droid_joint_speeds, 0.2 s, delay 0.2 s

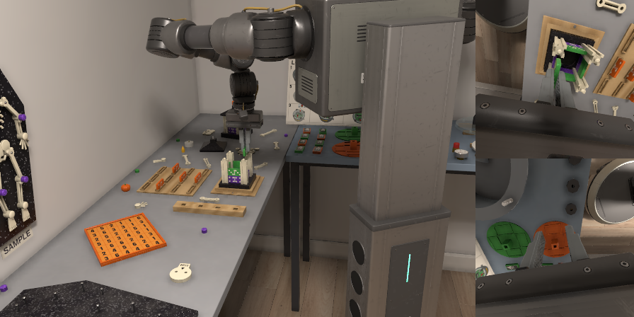R joints 102 48 -119 114 -68 -1 81, 463 -341 189, 0 1 -100, -95 30 0, 34. L joints 89 39 -115 135 -72 -18 -28, 353 259 139, 0 0 -100, 50 87 0, 5. Torso joints 833. Base. Camera -998 624 655, 90 -22 -37, -26 -96 -5

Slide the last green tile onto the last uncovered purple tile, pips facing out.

[0.00, 0.00, 0.00, -0.01, 0.00, 0.00, -0.01, 0.69, -0.30, -0.02, -0.03, -0.27, 0.13, -0.23, -0.26, 1.00, 0.000, 0.000, 0.000, 0.00]
